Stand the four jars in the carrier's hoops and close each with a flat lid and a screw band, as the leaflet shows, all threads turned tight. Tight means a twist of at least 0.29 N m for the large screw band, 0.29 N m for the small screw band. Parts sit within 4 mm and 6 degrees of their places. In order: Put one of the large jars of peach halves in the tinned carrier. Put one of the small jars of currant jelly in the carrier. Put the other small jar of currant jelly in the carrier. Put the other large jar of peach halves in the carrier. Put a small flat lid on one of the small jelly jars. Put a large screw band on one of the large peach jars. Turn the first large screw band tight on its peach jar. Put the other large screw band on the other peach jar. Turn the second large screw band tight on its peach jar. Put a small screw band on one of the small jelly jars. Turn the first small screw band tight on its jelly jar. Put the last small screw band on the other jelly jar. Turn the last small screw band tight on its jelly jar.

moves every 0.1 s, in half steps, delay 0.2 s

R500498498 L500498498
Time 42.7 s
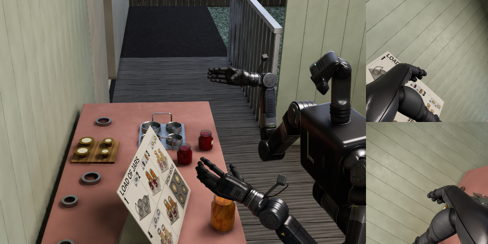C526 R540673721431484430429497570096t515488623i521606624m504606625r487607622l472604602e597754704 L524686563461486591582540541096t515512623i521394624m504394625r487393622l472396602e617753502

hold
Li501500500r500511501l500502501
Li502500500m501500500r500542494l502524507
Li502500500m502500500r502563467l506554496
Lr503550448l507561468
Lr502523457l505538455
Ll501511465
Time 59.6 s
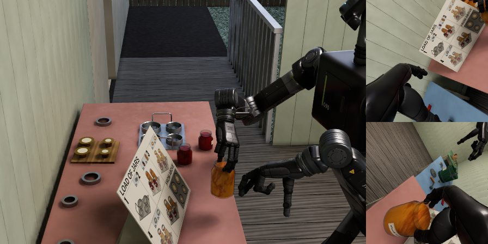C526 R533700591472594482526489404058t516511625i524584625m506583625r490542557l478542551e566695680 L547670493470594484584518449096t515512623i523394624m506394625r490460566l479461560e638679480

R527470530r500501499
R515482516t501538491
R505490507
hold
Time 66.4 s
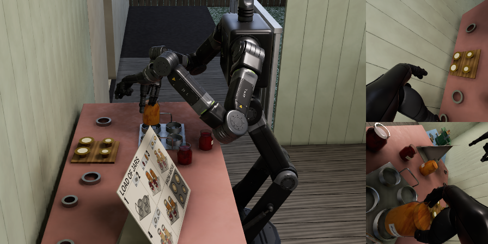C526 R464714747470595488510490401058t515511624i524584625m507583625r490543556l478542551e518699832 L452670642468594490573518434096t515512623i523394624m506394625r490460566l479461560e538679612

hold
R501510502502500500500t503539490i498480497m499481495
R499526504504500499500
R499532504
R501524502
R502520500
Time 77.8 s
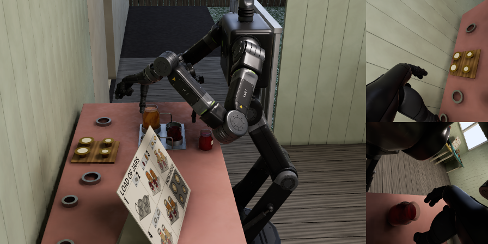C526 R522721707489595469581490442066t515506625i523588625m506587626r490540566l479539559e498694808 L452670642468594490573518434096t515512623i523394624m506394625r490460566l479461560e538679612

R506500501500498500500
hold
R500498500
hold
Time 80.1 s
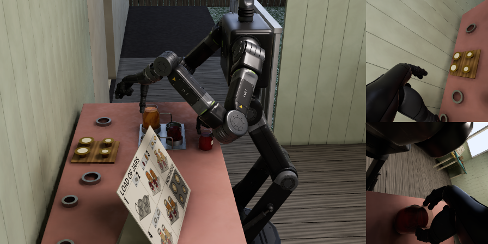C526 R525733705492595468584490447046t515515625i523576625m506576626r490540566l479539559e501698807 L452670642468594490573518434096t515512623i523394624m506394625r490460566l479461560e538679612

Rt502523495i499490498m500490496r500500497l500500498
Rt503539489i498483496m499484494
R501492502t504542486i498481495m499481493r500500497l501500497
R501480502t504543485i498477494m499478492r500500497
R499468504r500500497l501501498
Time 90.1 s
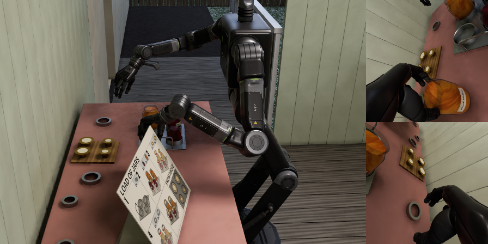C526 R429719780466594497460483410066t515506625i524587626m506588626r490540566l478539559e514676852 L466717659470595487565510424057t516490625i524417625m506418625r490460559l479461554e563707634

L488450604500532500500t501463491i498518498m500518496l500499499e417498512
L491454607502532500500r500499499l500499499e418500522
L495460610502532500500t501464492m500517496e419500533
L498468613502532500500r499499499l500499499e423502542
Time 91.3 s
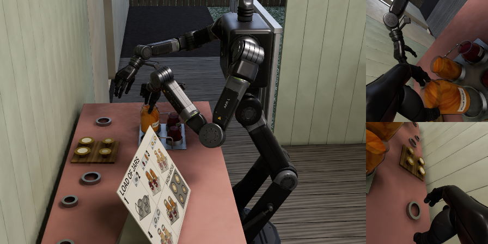C526 R429720781466594497460483410066t515506625i524587626m506588626r490540566l478539559e514676852 L464709718469595506511510401057t516490625i524417625m506418625r490457555l478458551e528708651

L503502495
hold
Lt501463491
hold
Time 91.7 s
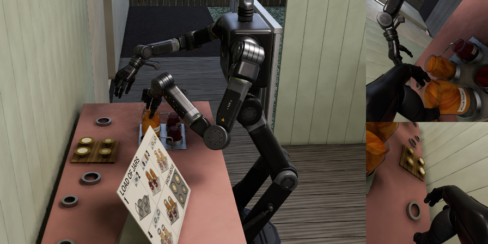C526 R429719781466594497460483410066t515506625i524587626m506588626r490540566l478539559e514676852 L465714717469595507510510401057t516490624i524417625m506418625r490457555l478458551e532710650

hold
hold
L505492497
hold
hold
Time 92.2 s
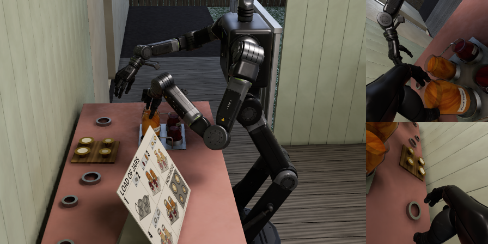C526 R429719781466594497460483410066t515506625i524587626m506588626r490540566l478539559e514676852 L465714717468595507510510401057t516490624i524417625m506418625r490457555l478458551e532710650

hold
L500508498498502500500
L498524500496502499500
L498530500
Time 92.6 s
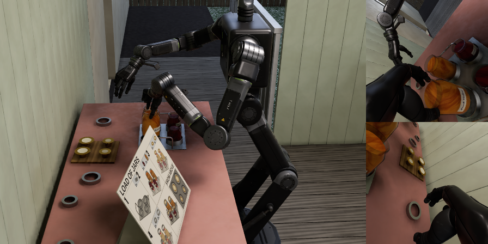C526 R429719781466594497460483410066t515506625i524587626m506588626r490540566l478539559e514676852 L465714717469595507510510401057t516490624i524417625m506418625r490457555l478458551e532710650

L500526500
L502520499
L505518497
L504508499
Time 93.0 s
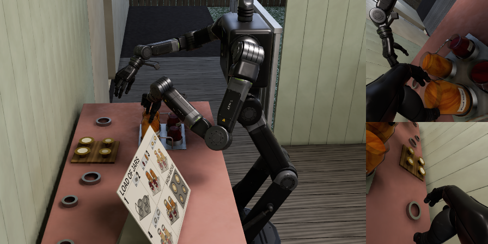C526 R429719781466594497460483410066t515506625i524587626m506588626r490540566l478539559e514676852 L464720717469595505509509401057t516490624i524417625m506418625r490457555l478458551e534710650

L502498499
hold
hold
L502498499500498500500t500481498i499509500m500509499
Lt500501500i500501500m500501500
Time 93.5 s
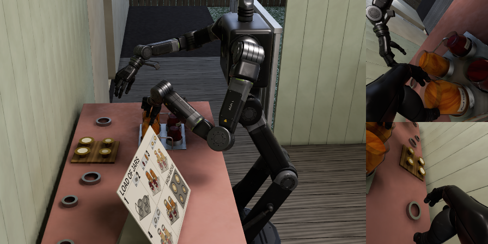C526 R429719781466594497460483410066t515506625i524587626m506588626r490540566l478539559e514676852 L465723717469595505509509401057t516490624i524417625m506418625r490457555l478458551e535711650

L502498499500498500500i500499500m500499500
L502498499500496500500t500501500i500498500m500498500
Lt500501500i500498500m500498500
L502496499t500501500i500497500m500497500
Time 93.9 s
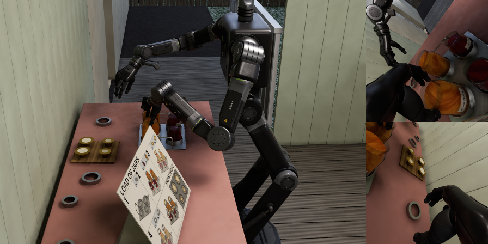C526 R429719781466594497460483410066t515506625i524587626m506588626r490540566l478539559e514676852 L465723717469595505511509401062t516493624i525415625m506416625r490457555l478458551e535711650

L502496499500498500500t500508499i500492500m500492500r500502504l500501503
L502494499t500510500i499488500m500488500
L502480499500498500500t500508500i499491500m500491500r500502507l501502506e492502506
L499462498500498500500t500503500i499497500m500497500r500500504l500501503e483498508
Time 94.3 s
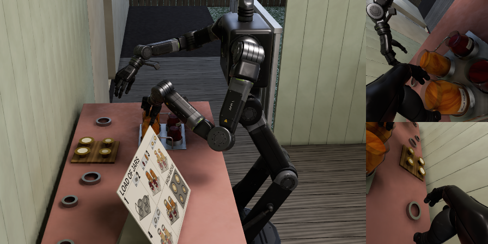C526 R429719781466594497460483410066t515506625i524587626m506588626r490540566l478539559e514676852 L465723717469595504513509401073t516497624i525409626m506410626r490458558l478459552e536711650

L488458491502494499500t500499500i500502500r500500504l500500503
L471464482506486500500r500500502l500500502
L450478471509478498500r500500502
L429488461511470497500r500500502
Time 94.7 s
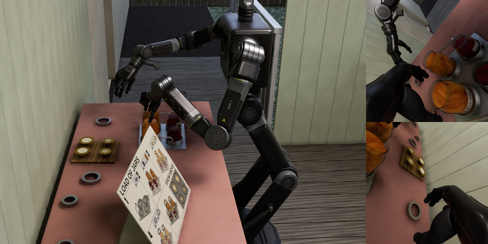C526 R429719781466594497460483410066t515506625i524587626m506588626r490540566l478539559e514676852 L463716716469595504516510402083t515502624i524404626m506404626r490459563l478460557e533711651

L414498455512466495500l501500501
L406508455510462494500r500501501
L402518456508462492500r500501501
L399526458507462489500l500501501e459490531
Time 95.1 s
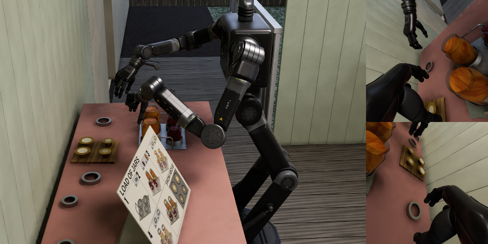C526 R429719781466594497460483410066t515506625i524587626m506588626r490540566l478539559e514676852 L448715708471596505537516408082t515502624i524405626m506405626r490459565l478460558e529709652

L399532458507462489500
L401536460505464489500
L403540459503464486500
L407540460502464484500
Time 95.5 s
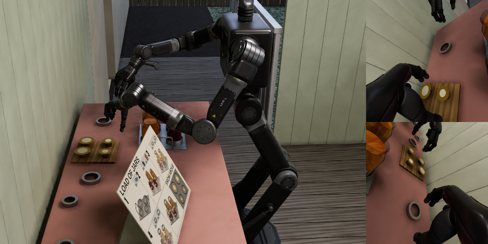C526 R429719781466594497460483410066t515506625i524587626m506588626r490540566l478539559e514676852 L427721700478597504561517423082t515502624i524405626m506405626r490460566l478461559e520707657

L413538461502464484500e438454515
L417536460500464485500e437446513
L427530461500466485500e440444518
L439522466500470485500
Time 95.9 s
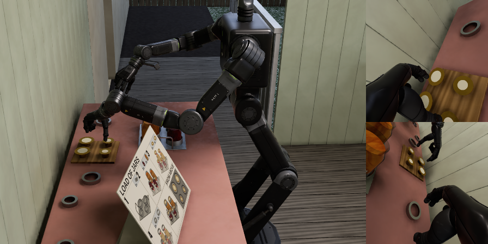C526 R429719781466594497460483410066t515506625i524587626m506588626r490540566l478539559e514676852 L408729692490599502580509441082t515502624i524405626m506405626r490460566l478461560e508699662

L457514475499478489500
L473506483498486493500
L488502491499492498500
hold
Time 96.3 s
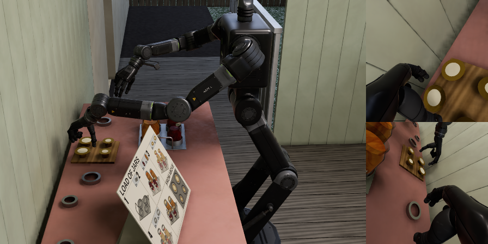C526 R429719781466594497460483410066t515506625i524587626m506588626r490540566l478539559e514676852 L397734685499600500590501457082t515502624i524405626m506405626r490460566l478461560e496687666

hold
hold
L502516499t500498501i500499500
L500532498t500491501i500503500m500504500r500500499l501499499
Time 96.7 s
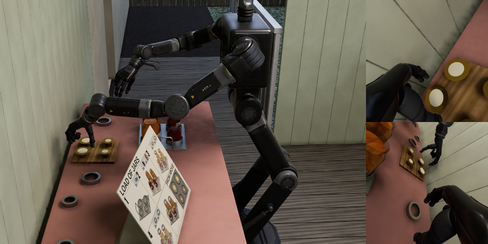C526 R429719781466594497460483410066t515506625i524587626m506588626r490540566l478539559e514676852 L396734685500600500591500459082t515502624i524405626m506405626r490460566l478461560e494685667

L500540498t500497500i500501500m500502500r500499500l501500500
L500532500t500495500i500502500m500503499r500500499
L502526500t500484499i499509500m500509499r500500498l500500498
L502516499t500498500i500501500m500502500r500501500l499500500
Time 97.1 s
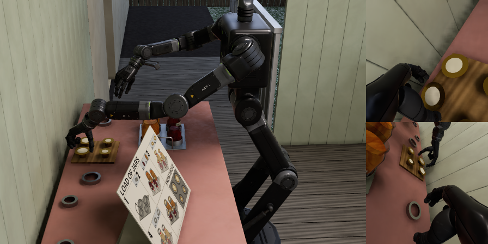C526 R429719781466594497460483410066t515506625i524587626m506588626r490540566l478539559e514676852 L395742685500600500591500459074t516497625i524407626m506407625r490460566l479461559e493684669

Lt499506499m500498500r500500501l500500501
L502500499
hold
hold
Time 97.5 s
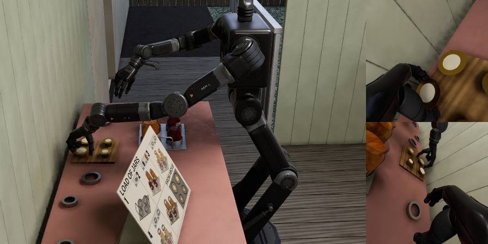C526 R429719781466594497460483410066t515506625i524587626m506588626r490540566l478539559e514676852 L395744685500600500591500459071t515495625i524408626m506409625r490460566l479461559e493684670

hold
L500496500t500493500i500504499m500505500
L496496501
Lt500493500i500504500m500505500
L500498500t500499500m500501500
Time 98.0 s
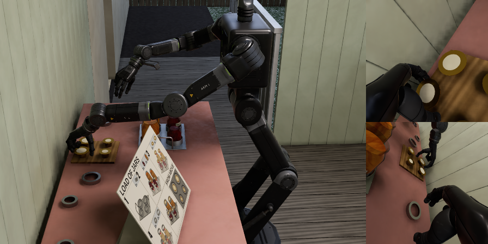C526 R429719781466594497460483410066t515506625i524587626m506588626r490540566l478539559e514676852 L395744685500600500591500459067t515493624i524411625m506412625r490460566l479461560e492683670

Lt500498500i500503500m500501500r500500499l500500499
Lt500499500m500502500r500500499l500499500
Lt500497500i500501500m500501500l500500499
Lm500502500r500500499
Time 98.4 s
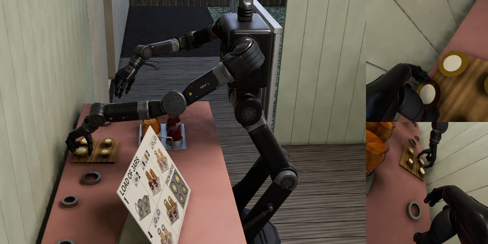C526 R429719781466594497460483410066t515506625i524587626m506588626r490540566l478539559e514676852 L394744685500600500591500459062t515491624i524414625m506413625r490460566l479461559e492682671

Lt500500501i500502500r500500501l500500501
Lt500501500r500500501l500500501
Li500502500
hold
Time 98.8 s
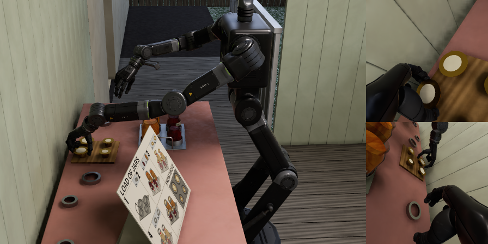C526 R429719781466594497460483410066t515506625i524587626m506588626r490540566l478539559e514676852 L394744685500600500591500459059t515490625i524415625m506415625r490460566l478461559e492682671

hold
L502486499
L504476499
L508466502500502500500
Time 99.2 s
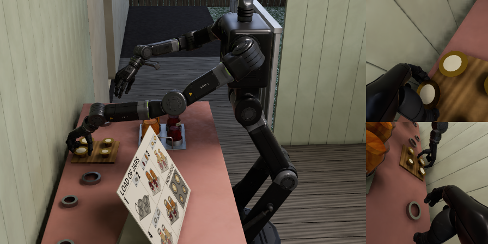C526 R429719781466594497460483410066t515506625i524587626m506588626r490540566l478539559e514676852 L394744685500600500591500459059t515490624i524416625m506416625r490460566l478461560e492682671

L515464508500504500500
L531460522500512500500
L554462539500522500500
L577460547500528500500
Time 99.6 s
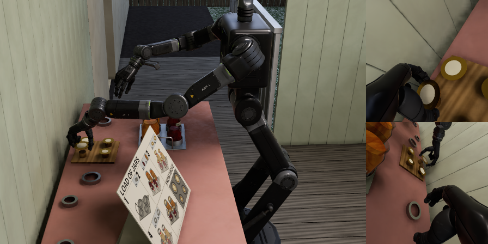C526 R429719781466594497460483410066t515506625i524587626m506588626r490540566l478539559e514676852 L396738687500600500590500457059t515490624i524416625m506416625r490460566l478461560e494685669

L591458548500530500500e547542460
L598456546502528499500e547534454
L601456542502522499500
L602456538500514498500
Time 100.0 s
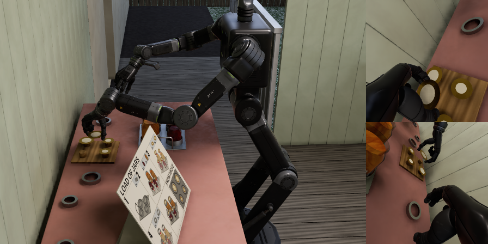C526 R429719781466594497460483410066t515506625i524587626m506588626r490540566l478539559e514676852 L412730696499600499580500440059t515490624i524416625m506416625r490460566l478461560e503695664

L604456537500508498500
L605458535500502498500
L603458535501496496500
L603460535501490496500
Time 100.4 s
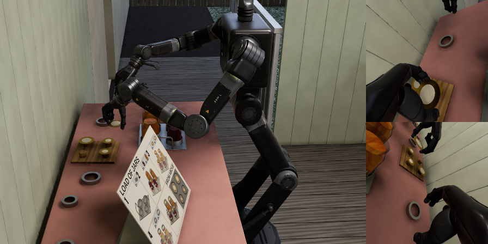C526 R429719781466594497460483410066t515506625i524587626m506588626r490540566l478539559e514676852 L432721704499600500575501434059t515490624i524416625m506416625r490460566l478461560e513702657

L603462535500486498500
L596468535500484498500
L585472532500484498500
L564480525500486498500
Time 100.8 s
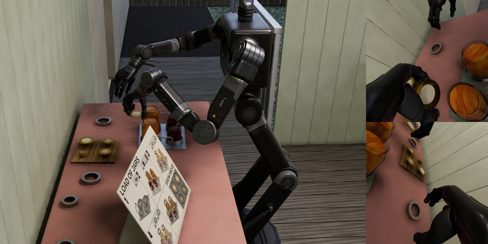C526 R429719781466594497460483410066t515506625i524587626m506588626r490540566l478539559e514676852 L453713712499600500579500439059t515490624i524416625m506416625r490460566l478461560e522707656

L543486517500488500500
L522492510
hold
hold
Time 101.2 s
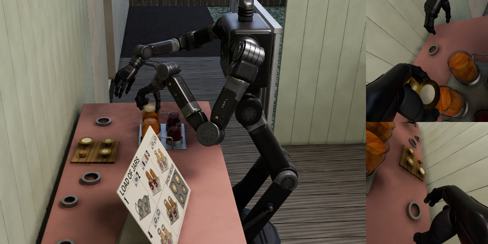C526 R429719781466594497460483410066t515506625i524587626m506588626r490540566l478539559e514676852 L465710717499600500585501447059t515490624i524416625m506416625r490460566l478461560e526711659

hold
hold
L502512499
L504530499
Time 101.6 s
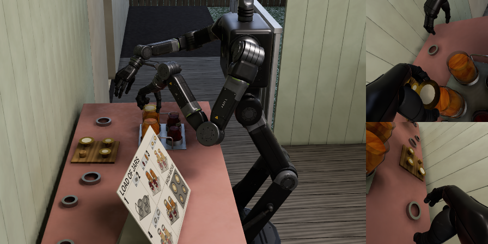C526 R429719781466594497460483410066t515506625i524587626m506588626r490540566l478539559e514676852 L465710717500600500585500447059t515490624i524416625m506416625r490460566l478461560e526711660

L504542499
L503542497e532514498
L502534499
L502526499
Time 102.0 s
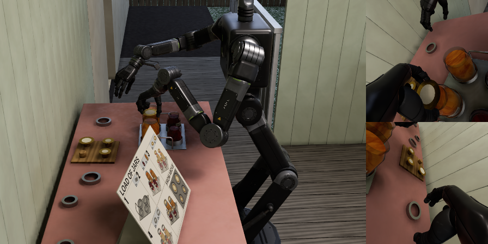C526 R429719781466594497460483410066t515506625i524587626m506588626r490540566l478539559e514676852 L465716717500600499585500447059t515490624i524416625m506416625r490460566l478461560e530712659

L502518499
L503514497
L502510499m501502500
hold
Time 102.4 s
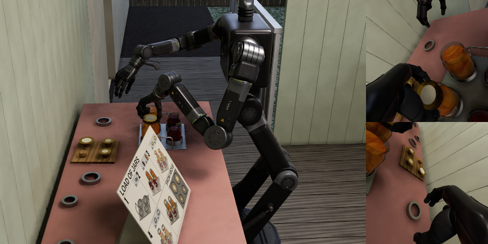C526 R429719781466594497460483410066t515506625i524587626m506588626r490540566l478539559e514676852 L465721717499600500585500447062t515491624i524415625m506414625r490460566l478461560e534714658

Li500502500m501503500
Lt500498501
Lm500504501
Lt501504501i500495501m500497501
L503498497500498500500t501508500i500492500m500493500
Lt500508500i500492500m499492500
L500496498500498500500t500504499i500497499
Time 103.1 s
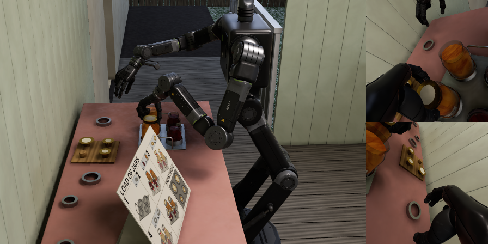C526 R429719781466594497460483410066t515506625i524587626m506588626r490540566l478539559e514676852 L465722717500600500585500447066t515494625i524412626m507413626r490460566l478461560e535714658

L500486498m500499500
L500468498
L496456491501500502500
L486460476500500508500
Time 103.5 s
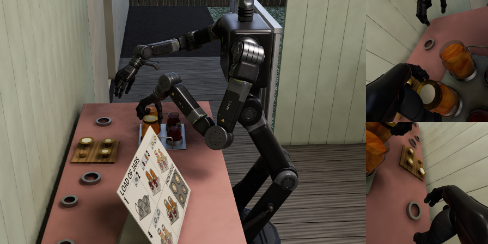C526 R429719781466594497460483410066t515506625i524587626m506588626r490540566l478539559e514676852 L465722717500600499586500448077t515499624i524408625m506407626r490460566l478461560e534714659

L472476456498500516500
L457492435498500522500
L443508425500494525500
L431520422501488527500
